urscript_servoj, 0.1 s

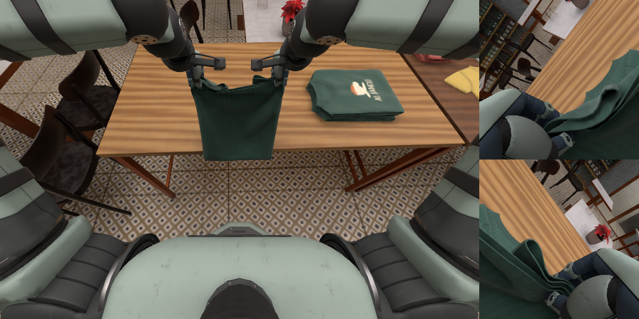R joints 146 22 57 108 60 -9 -9, 511 -101 1074, 0 -2 -100, 100 3 0, 0, tips 13 39 101, 19 49 106, 3 46 104, -10 42 103. L joints 145 23 60 109 64 -9 -6, 503 107 1077, -1 0 -100, -100 -2 1, 0, tips 14 -37 102, 19 -50 106, 3 -49 105, -10 -43 102. Torso joints 686. Base. Head 0 63. Camera 117 0 1399, 45 0 -89, 0 -100 0
servoj([2.5404, 0.3793, 1.0009, 1.8818, 1.0542, -0.1504, -0.1484]) # right
rq_move(255) # right
set_thumb([0.013, 0.039, 0.101]) # right
set_index([0.019, 0.049, 0.106]) # right
set_middle([0.003, 0.046, 0.104]) # right
set_ring([-0.010, 0.042, 0.103]) # right
servoj([2.5299, 0.4093, 1.0503, 1.9001, 1.1254, -0.1510, -0.1125]) # left
rq_move(255) # left
set_thumb([0.014, -0.037, 0.102]) # left
set_index([0.019, -0.050, 0.106]) # left
set_middle([0.003, -0.049, 0.105]) # left
set_ring([-0.010, -0.043, 0.102]) # left
set_torso([0.686])
set_base([0.000, 0.000, 0.0000])
set_head([-0.0015, 1.0997])

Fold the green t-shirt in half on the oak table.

servoj([2.4997, 0.3591, 0.9760, 1.8239, 1.0262, -0.1328, -0.1822]) # right
set_thumb([0.018, 0.067, 0.083]) # right
set_index([0.016, 0.025, 0.094]) # right
set_middle([0.004, 0.038, 0.100]) # right
set_ring([-0.010, 0.042, 0.102]) # right
servoj([2.4909, 0.3897, 1.0250, 1.8432, 1.0969, -0.1295, -0.1470]) # left
set_thumb([0.018, -0.066, 0.084]) # left
set_index([0.016, -0.027, 0.094]) # left
set_middle([0.004, -0.037, 0.099]) # left
